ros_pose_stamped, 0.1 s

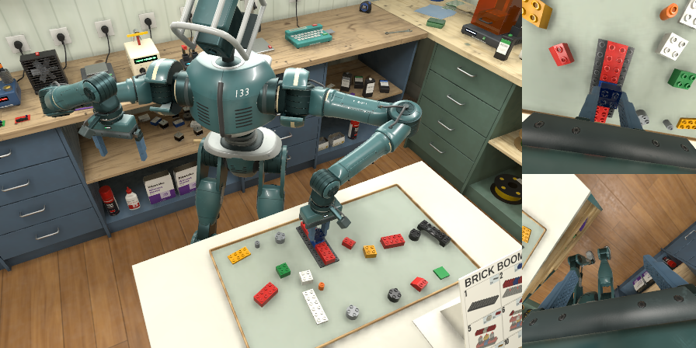R 344 -234 286, 0 0 -100, 0 -100 0, 110. L 357 327 63, 1 0 -100, 56 -83 1, 31. Base. Camera 1065 306 958, -71 -15 -68, -18 98 -2
right_pose: {position: {x: 0.3444, y: -0.2337, z: 0.2863}, orientation: {x: -1.000, y: 0.000, z: 0.000, w: 0.000}}
right_gripper: {position: 0.1100}
left_pose: {position: {x: 0.3568, y: 0.3272, z: 0.0625}, orientation: {x: 0.957, y: 0.291, z: 0.002, w: 0.003}}
left_gripper: {position: 0.0308}
base: {forward: 0.0000, left: 0.0000, turn_left: 0.000}

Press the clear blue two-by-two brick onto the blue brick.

right_pose: {position: {x: 0.3448, y: -0.2338, z: 0.2859}, orientation: {x: -1.000, y: 0.000, z: 0.000, w: 0.000}}
left_pose: {position: {x: 0.3514, y: 0.3290, z: 0.0545}, orientation: {x: 0.959, y: 0.284, z: -0.001, w: 0.001}}
left_gripper: {position: 0.0215}
